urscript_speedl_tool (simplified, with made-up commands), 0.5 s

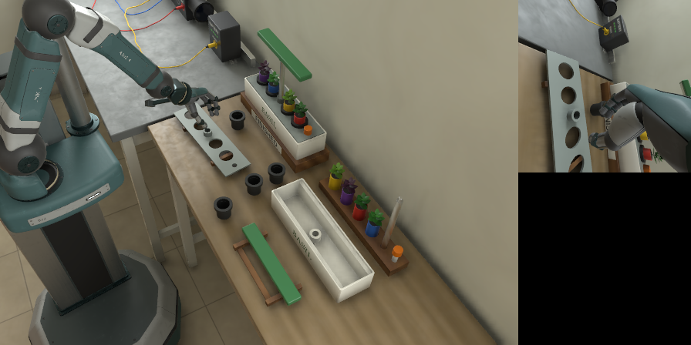R -152 1052 1113, 38 91 -16, 39 0 92, 43, tips 15 19 124, 21 75 125, 4 78 125. Base. Camera 1154, 0 76 65, 100 0 0

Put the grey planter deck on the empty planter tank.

speedl(in_tool([0.026, 0.020, 0.011, -0.02, -0.03, -0.07]), a=5)
rq_move(139)
set_thumb([0.000, 0.000, 0.000])
set_index([0.000, 0.002, 0.000])
set_middle([0.000, 0.000, 0.000])
set_base([0.000, 0.000, 0.000])
